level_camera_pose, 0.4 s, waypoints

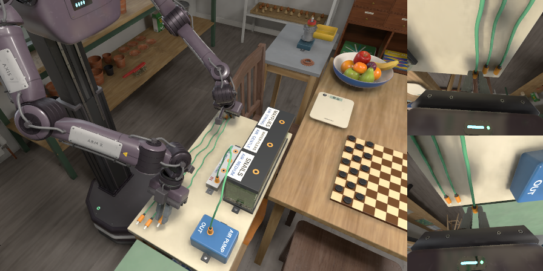R -132 763 383, -25 88 -41, 85 0 -53, 12. L 115 800 878, 24 88 42, -87 0 49, 12. Base. Camera 835, -1 73 69, 100 1 0
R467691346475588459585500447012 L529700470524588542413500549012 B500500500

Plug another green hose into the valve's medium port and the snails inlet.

R483661343495600494578500437000 L526689471505599513408500538000
